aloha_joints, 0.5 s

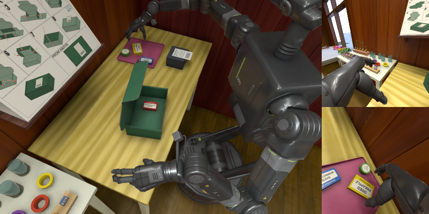R joints 91 79 -105 65 113 -38 -31, 495 -621 93, 5 -6 -100, 99 11 4, 86, tips 15 -3 124, 24 97 125, 6 97 125, -10 40 66, -22 40 59. L joints 18 29 -1 126 22 -68 55, 524 249 202, 54 -43 -72, -82 -44 -35, 96, tips 15 12 123, 24 -106 124, 6 -106 126, -10 -40 66, -21 -39 59. Torso joints 289. Base. Camera 469 470 852, -8 -58 -81, -100 9 4
[0.306, 0.505, -0.015, 2.191, 0.381, -1.182, 0.954, 1.00, 0.015, 0.012, 0.123, 0.024, -0.106, 0.124, 0.006, -0.106, 0.126, -0.010, -0.040, 0.066, -0.021, -0.039, 0.059, 1.588, 1.379, -1.826, 1.142, 1.967, -0.665, -0.546, 0.89, 0.015, -0.003, 0.124, 0.024, 0.097, 0.125, 0.006, 0.097, 0.125, -0.010, 0.040, 0.066, -0.022, 0.040, 0.059, 0.289, 0.000, 0.000, 0.000]

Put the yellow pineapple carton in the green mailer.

[0.307, 0.505, -0.016, 2.191, 0.381, -1.182, 0.954, 1.00, 0.015, 0.012, 0.123, 0.024, -0.106, 0.124, 0.006, -0.106, 0.126, -0.010, -0.041, 0.066, -0.021, -0.039, 0.060, 1.500, 1.348, -1.815, 1.090, 2.047, -0.605, -0.627, 0.78, 0.015, 0.002, 0.124, 0.024, 0.091, 0.125, 0.006, 0.092, 0.125, -0.010, 0.040, 0.066, -0.022, 0.040, 0.059, 0.289, 0.000, 0.000, 0.000]
